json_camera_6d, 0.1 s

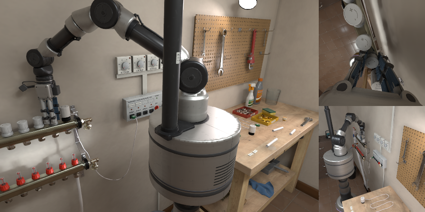R -467 50 894, -2 93 36, -10 -36 93, 32. Camera 689, 2 -93 -36
{"arm": {"position": [-0.467, 0.050, 0.894], "rotation": [-0.995, 0.022, -0.102, -0.103, -0.360, 0.927], "gripper": 0.032}}

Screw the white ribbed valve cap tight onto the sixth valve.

{"arm": {"position": [-0.466, 0.050, 0.894], "rotation": [-0.872, 0.162, -0.462, -0.489, -0.322, 0.811], "gripper": 0.044}}
